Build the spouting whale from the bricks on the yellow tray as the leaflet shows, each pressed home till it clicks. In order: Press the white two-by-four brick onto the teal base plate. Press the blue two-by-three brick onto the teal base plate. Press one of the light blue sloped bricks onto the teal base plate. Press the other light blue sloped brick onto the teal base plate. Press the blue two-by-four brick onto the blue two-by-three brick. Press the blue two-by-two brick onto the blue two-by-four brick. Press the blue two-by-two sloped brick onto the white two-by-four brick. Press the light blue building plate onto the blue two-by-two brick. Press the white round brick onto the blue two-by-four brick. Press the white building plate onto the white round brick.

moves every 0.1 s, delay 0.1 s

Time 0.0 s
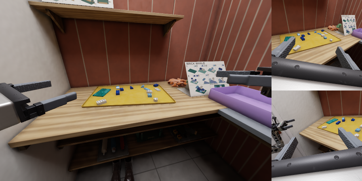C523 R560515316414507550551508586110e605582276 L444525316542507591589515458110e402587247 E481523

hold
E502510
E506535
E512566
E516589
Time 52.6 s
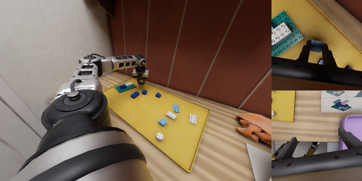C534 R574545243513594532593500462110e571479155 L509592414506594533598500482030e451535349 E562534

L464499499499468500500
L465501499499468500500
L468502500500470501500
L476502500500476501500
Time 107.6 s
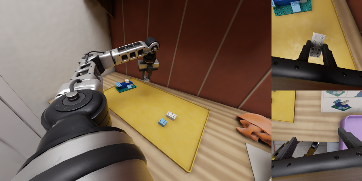C534 R574545243513594532593500462110e571479155 L514569392494596529598500520031e453533350 E562534

L461509535501488500500
L461511534501489500500
L461514534500488500500
L463516533500488500500
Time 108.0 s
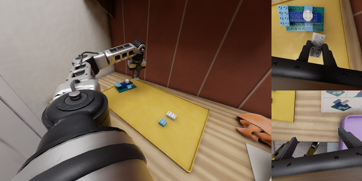C534 R574545243513594532593500462110e571479155 L496574407490596527593500537031e447533348 E562534

L466517530501488500500
L474515523501490501500
L482512516500493501500
L491507508
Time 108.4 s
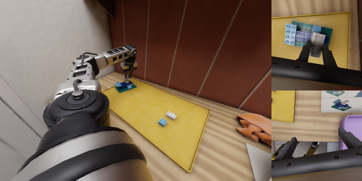C534 R574545243513594532593500462110e571479155 L482581420484596525585500552031e448534348 E562534

hold
hold
hold
hold
L500505500500499500500
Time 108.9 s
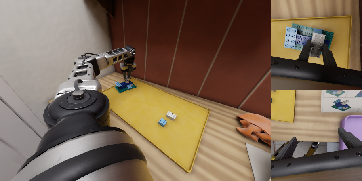C534 R574545243513594532593500462110e571479155 L482582420484596525585500553031e448534348 E562534

L501509500500498500500
L501508500
L500505501
L499503501
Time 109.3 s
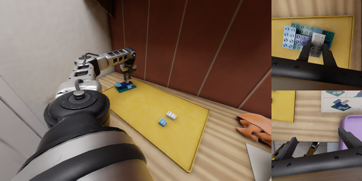C534 R574545243513594532593500462110e571479155 L482585420484596525584500554031e448534348 E562534

hold
L500501499
hold
L501501499
